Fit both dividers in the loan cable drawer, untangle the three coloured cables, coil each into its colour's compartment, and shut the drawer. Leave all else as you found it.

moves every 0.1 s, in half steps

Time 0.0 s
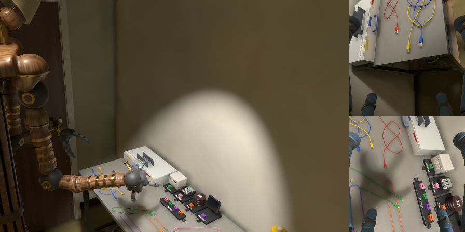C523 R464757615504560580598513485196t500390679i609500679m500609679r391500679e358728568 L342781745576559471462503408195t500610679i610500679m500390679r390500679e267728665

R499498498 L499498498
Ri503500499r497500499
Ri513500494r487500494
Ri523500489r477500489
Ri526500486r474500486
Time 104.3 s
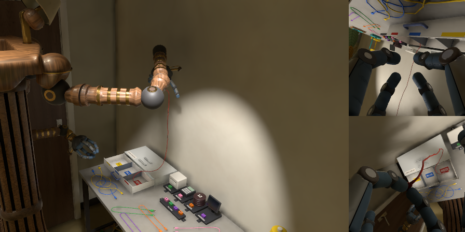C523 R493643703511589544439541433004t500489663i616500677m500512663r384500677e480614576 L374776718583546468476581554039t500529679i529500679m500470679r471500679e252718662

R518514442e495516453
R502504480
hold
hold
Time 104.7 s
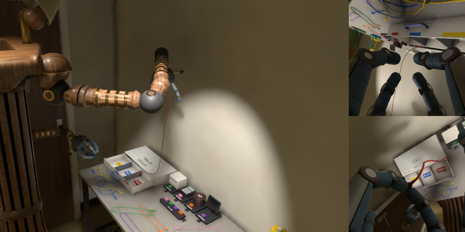C523 R495645698511589544437540434004t500489663i616500677m500512663r384500677e479617569 L374777718583546468476581554039t500529679i529500679m500470679r471500679e252717662

hold
hold
hold
hold
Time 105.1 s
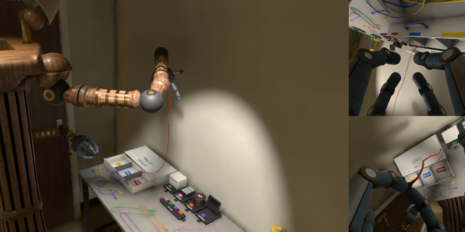C523 R495645698511589544437540433004t500489663i616500677m500512663r384500677e479616569 L374777718583546468476581554039t500529679i529500679m500470679r471500679e252717662

R497498500
hold
hold
hold
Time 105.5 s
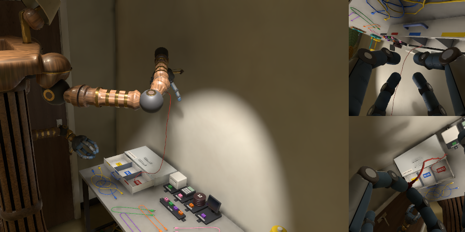C523 R495645698511589544437540433004t500489663i616500677m500512663r384500677e479616570 L374777718583546468476581554039t500529679i529500679m500470679r471500679e252717662

hold
hold
hold
hold
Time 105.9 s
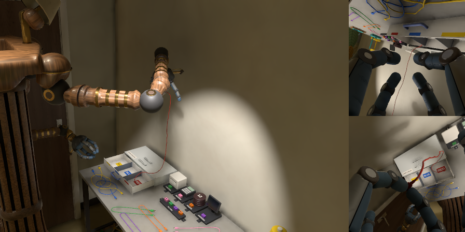C523 R495645698511589544437540433004t500489663i616500677m500512663r384500677e479616570 L374777718583546468476581554039t500529679i529500679m500470679r471500679e252717662

hold
hold
hold
hold
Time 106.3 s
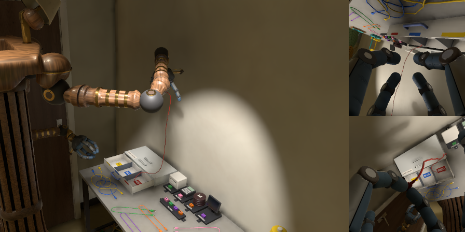C523 R495645698511589544437540433004t500489663i616500677m500512663r384500677e479616570 L374777718583546468476581554039t500529679i529500679m500470679r471500679e252717662

hold
hold
hold
hold
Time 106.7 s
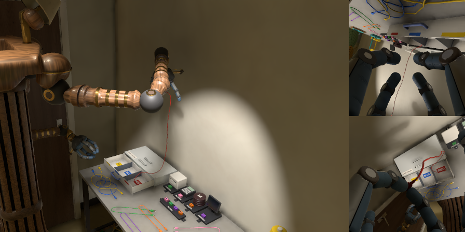C523 R495645698511589544437540433004t500489663i616500677m500512663r384500677e479616570 L374777718583546468476581554039t500529679i529500679m500470679r471500679e252717662

hold
hold
hold
hold
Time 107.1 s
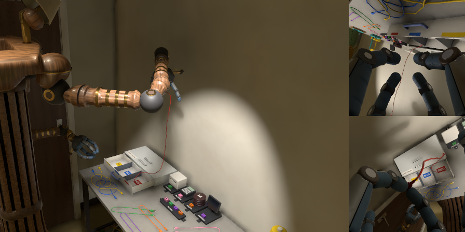C523 R495645698511589544437540433004t500489663i616500677m500512663r384500677e479616570 L374777718583546468476581554039t500529679i529500679m500470679r471500679e252717662

hold
R506512449500506503500
R511524399501514507500
R500528375502516509500e472536392
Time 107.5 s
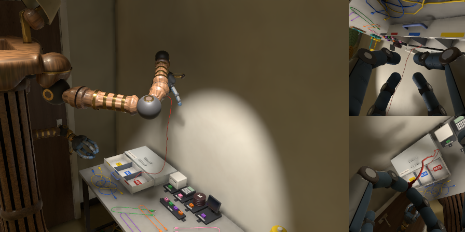C523 R497649685511589543431538438004t500489663i616500677m500512663r384500677e477620560 L374777718583546468476581554039t500529679i529500679m500470679r471500679e252717662

R483528373502516509500
R464528378499518508500
R446530387497518510500e454536401
R424528402499520511500e450530405
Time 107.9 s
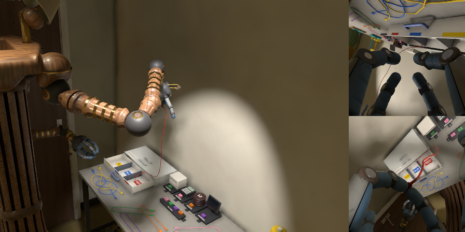C523 R488655658511590543421535449004t500489663i616500677m500512663r384500677e468629535 L374777717583546468476581554039t500529679i529500679m500470679r471500679e252717662

R403528414500520513500e448530419
R387528429498520514500e451530429
R378528444494522515500e465514453
R377526465471524518500e518450516
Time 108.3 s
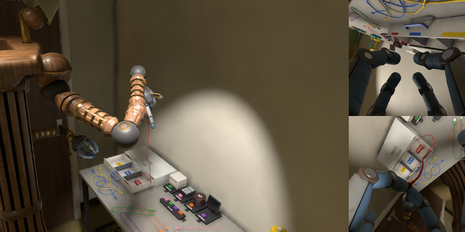C523 R464662642510592538410525463004t500489663i616500677m500512663r384500677e457635518 L374776717583546468476581554039t500529679i529500679m500470679r471500679e252717662

R380526481445526524500e570396585
R384524505439526523500e586388631 Le501502502
R388522526448528518500e575410652
R385522538457530514500e563436662
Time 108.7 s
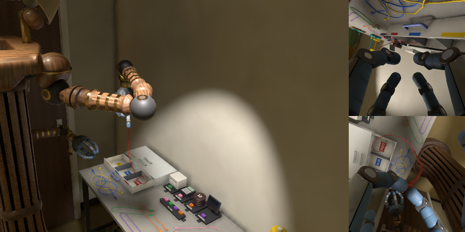C523 R439668642500600498402500479004t500489663i616500677m500512663r384500677e472614542 L374777718583546468476581554039t500529679i529500679m500470679r471500679e252717662

R382524548469534507500e548454666
R382526561481538502500e532470669
R387526580494540499500e518484664
R399526598508540497500e505498654
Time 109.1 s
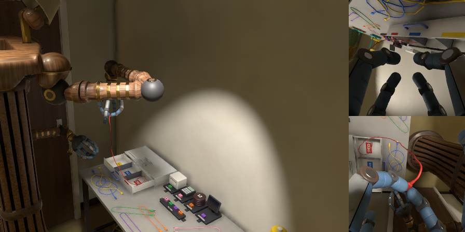C523 R414674657498599488400499509004t500489663i616500677m500512663r384500677e479606579 L374777718583546468476581554039t500529679i529500679m500470679r471500679e252717662

R415528609521540494500e497506631
R431528619534542491500e492512609
R449528625545542492500e491524584
R467528629550544496500e490540567
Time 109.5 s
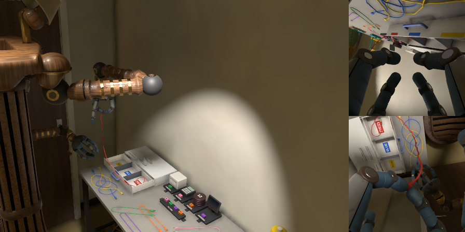C523 R401681685504599513409498540004t500489663i616500677m500512663r384500677e477608605 L374777718583546468476581554039t500529679i529500679m500470679r471500679e252717662

R488528630551544500500e491554550
R509530631545544502500e491562540
R531530629529542508500e487556544
R548528628513540513500e487552541
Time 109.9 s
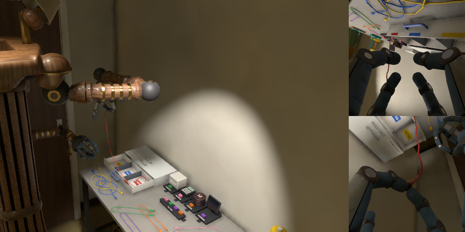C523 R405688714509593535427482566004t500489663i616500677m500512663r384500677e475620617 L374777718583546468476581554039t500529679i529500679m500470679r471500679e252718662

R569526622507538515500e486542534
R584528609506536513500e489536524
R601530591504532512500e491536515
R616526571503530510500e497530500
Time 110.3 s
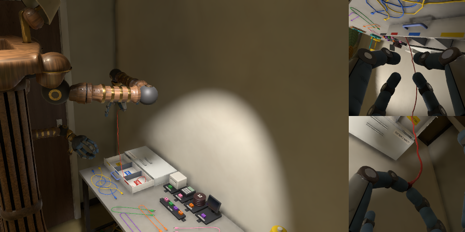C523 R425695738508594534449475582004t500489663i616500677m500512663r384500677e472628623 L374777718583546468476581554039t500529679i529500679m500470679r471500679e252717662

R627526544505530509500e502528486
R634526524505530509500e506526472
R634526501505528509500e508524463
R630528483503526508500e509524457
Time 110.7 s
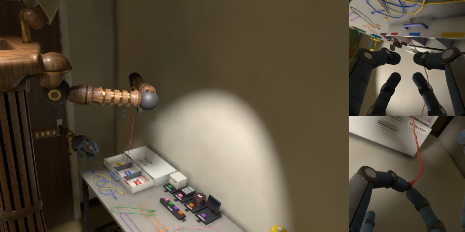C523 R454701742508594533470470591004t500489663i616500677m500512663r384500677e473633618 L374777718583546468476581554039t500529679i529500679m500470679r471500679e252717662

R623528468502522506500e509524454
R613528459501518504500e508522453
R603526449500514503500e509514450
R589528439500508503500e508516445
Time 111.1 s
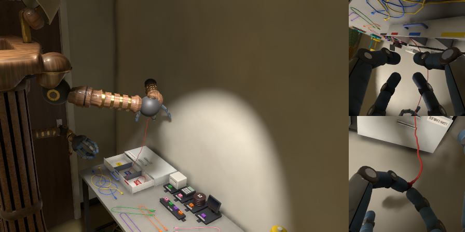C523 R479708733508594532483469594004t500489663i616500677m500512663r384500677e475637607 L374777718583546468476581554039t500529679i529500679m500470679r471500679e252717662

R577528423498506501500e507518435
R559524423497504500500e505514439
R528512455e502506468
R506502488
